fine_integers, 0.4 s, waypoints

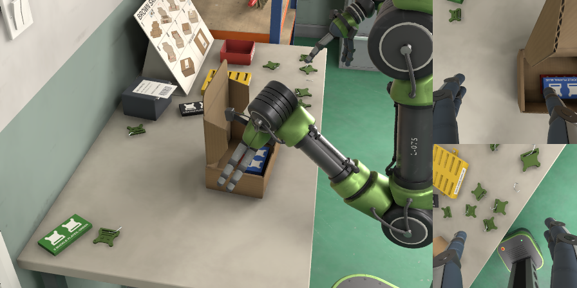R 455 -321 132, 27 14 -95, -44 -86 -25, 126, tips 0 -75 145, 12 74 147, -12 74 147. L 388 248 119, 35 19 -92, 26 -96 -10, 126, tips 0 75 145, 12 -74 146, -12 -74 147. Base. Camera -135 1006 868, 49 -63 -60, -80 -60 -1
45455,-32096,13228,-28260,7207,-3406,12610,0,-7530,14549,1151,7415,14664,-1152,7449,14659,38831,24808,11888,-29148,-3581,-5664,12610,0,7543,14534,1151,-7423,14636,-1152,-7369,14656,0,0,0

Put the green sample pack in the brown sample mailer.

45478,-32096,13219,-28264,7209,-3397,12610,0,-7552,14551,1151,7436,14655,-1152,7454,14656,41541,39900,9182,-27544,-1051,-7106,12610,0,7537,14539,1151,-7414,14643,-1152,-7360,14663,-2,-8,6
